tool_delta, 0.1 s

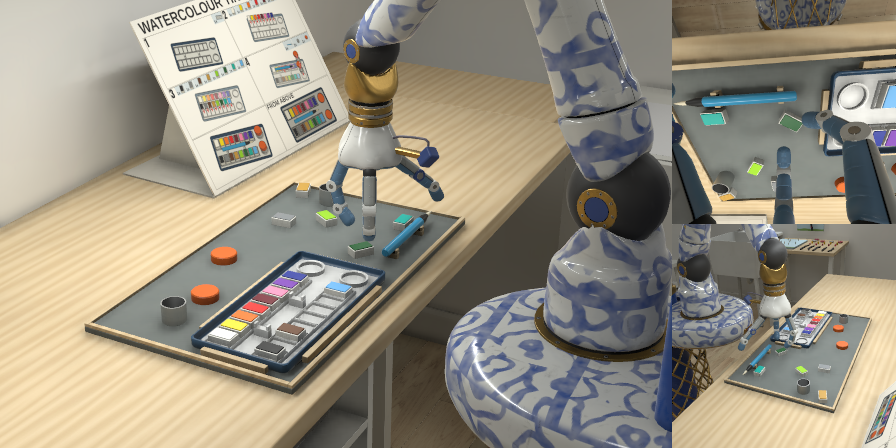R 46 660 1420, 0 100 0, -88 0 -47, 101, tips 0 -112 126, 28 16 146, -28 16 146. Base. Camera 716, 0 42 91, 100 0 0

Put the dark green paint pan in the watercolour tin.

R500501505500500500501t500500500i500500500m499501500 B500500500
